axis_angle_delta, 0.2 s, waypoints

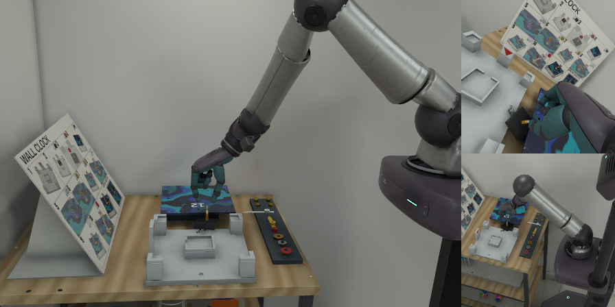R 533 -222 931, 3 1 -100, 100 -4 3, 11, tips 15 29 124, 15 65 126, 6 43 74, -10 40 66, -21 39 59. Base. Camera 599 789 1352, -12 -95 -28, -99 11 4

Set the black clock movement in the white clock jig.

position: -0.2 -0.5 -0.4; rotation: -0.07 0.67 0.74 2.3; gripper: 1.1; thumb: 0.0 0.0 0.0; index: -0.1 0.1 0.0; middle: 0.0 0.0 0.0; ring: 0.0 0.0 0.0; little: 0.0 0.0 0.0
base: 0.0 0.0 0.0
